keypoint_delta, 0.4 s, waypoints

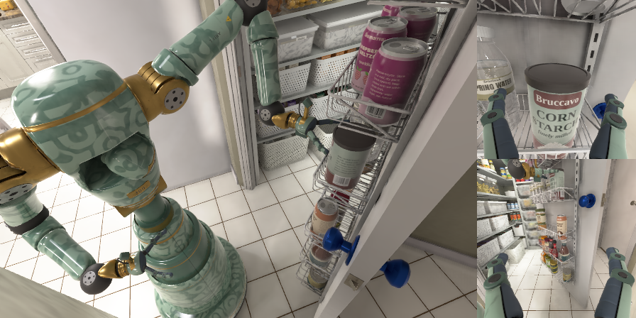R -240 559 240, 95 0 33, 33 0 -95, 83, tips 0 -58 91, 0 58 92. L 179 367 400, 79 1 -62, -62 0 -79, 83, tips 0 58 92, 0 -58 92. Camera 736, -8 72 69, 99 11 0

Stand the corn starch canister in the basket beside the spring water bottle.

R500500500t500499500i500500499 L450499539t500500500i500500500
